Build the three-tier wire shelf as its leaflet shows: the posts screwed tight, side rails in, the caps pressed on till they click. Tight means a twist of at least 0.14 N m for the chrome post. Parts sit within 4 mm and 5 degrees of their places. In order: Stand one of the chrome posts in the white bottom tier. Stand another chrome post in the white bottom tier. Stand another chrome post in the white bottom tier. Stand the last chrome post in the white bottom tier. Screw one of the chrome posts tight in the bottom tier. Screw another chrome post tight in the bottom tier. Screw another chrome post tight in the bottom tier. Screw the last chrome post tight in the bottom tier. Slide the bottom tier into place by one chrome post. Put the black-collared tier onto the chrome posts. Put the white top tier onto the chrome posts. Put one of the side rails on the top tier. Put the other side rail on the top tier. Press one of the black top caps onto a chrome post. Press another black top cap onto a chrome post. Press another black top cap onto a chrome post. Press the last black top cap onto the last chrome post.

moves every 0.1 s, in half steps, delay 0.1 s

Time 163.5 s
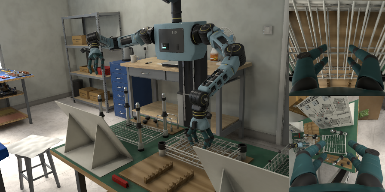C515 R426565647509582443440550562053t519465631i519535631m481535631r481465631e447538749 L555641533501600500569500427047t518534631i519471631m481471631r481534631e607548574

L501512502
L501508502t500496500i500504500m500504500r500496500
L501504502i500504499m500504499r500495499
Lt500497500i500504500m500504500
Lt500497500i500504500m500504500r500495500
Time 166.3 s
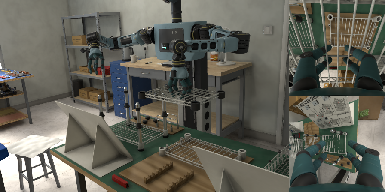C515 R426565647509582443440550562053t519465631i519535631m481535631r481465631e447538749 L534586553500600499571499429030t518526630i519480629m481480630r481526630e610533571

L381492622e387518488
L381496622e377518495
L381496622501498502500e373518505
L381498622e368516515
L383498621e361510525
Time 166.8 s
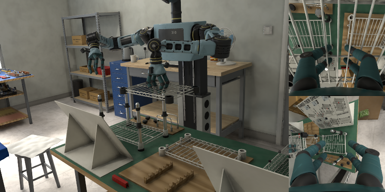C515 R426565647509582443440550562053t519465631i519535631m481535631r481465631e447538749 L510585576501600499571499430030t518526630i519480629m481480630r481526630e588536568

L381498622
L383496621
L386498618
L402510602
L425524581
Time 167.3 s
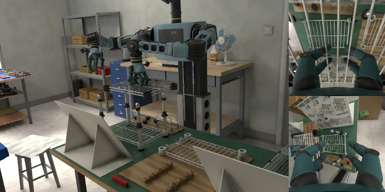C515 R426565647509582443440550562053t519465631i519535631m481535631r481465631e447538749 L488585597501600500571499430030t518526630i519480629m481480630r481526630e561538576

L455528550
L480526523
hold
hold
hold
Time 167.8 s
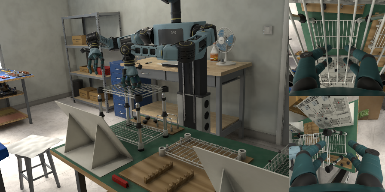C515 R426565647509582443440550562053t519465631i519535631m481535631r481465631e447538749 L478590608501600500571499430030t518526630i519480629m481480630r481526630e550540583

L503498501
hold
hold
hold
hold
L508496498
